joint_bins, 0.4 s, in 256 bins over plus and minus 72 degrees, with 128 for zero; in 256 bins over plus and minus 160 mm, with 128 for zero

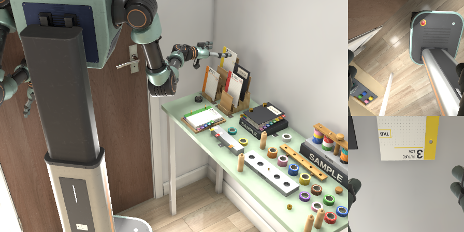R joints 6 9 83 -66 -46 -12, 605 -463 262, 68 -70 -21, 71 70 -4, 118, tips 0 -69 146, 12 66 147, -12 67 146. L joints -53 1 136 0 -83 90, 140 243 138, -1 1 -100, -2 -100 -1, 126, tips 0 75 145, 12 -74 147, -12 -74 147. Torso joints 911. Base. Camera -1242 -590 1206, 80 15 -58, 17 -98 -2

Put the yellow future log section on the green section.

147 130 89 102 134 163 239 128 128 128 128 128 128 128 128 128 128 128 128 128 128 128 255 128 128 128 128 128 128 128 128 128 128 128 128 128
